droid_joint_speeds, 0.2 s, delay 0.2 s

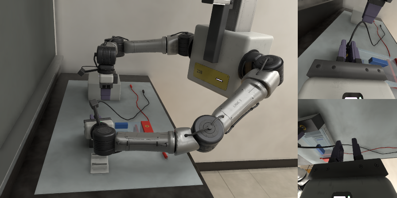R joints 79 38 -77 103 83 -97 86, 524 -168 140, 0 1 -100, -39 -92 -1, 26. L joints 61 10 -61 49 139 -70 89, 621 -51 101, -22 -97 -10, -98 22 0, 11. Torso joints 370. Base. Camera 958 737 573, -54 -74 -40, -83 55 10

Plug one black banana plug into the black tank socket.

[0.00, 0.00, 0.00, 0.00, 0.01, 0.00, 0.00, 0.72, 0.02, 0.03, -0.16, -0.02, 0.16, 0.04, -0.10, 1.00, -0.003, 0.000, 0.000, 0.00]
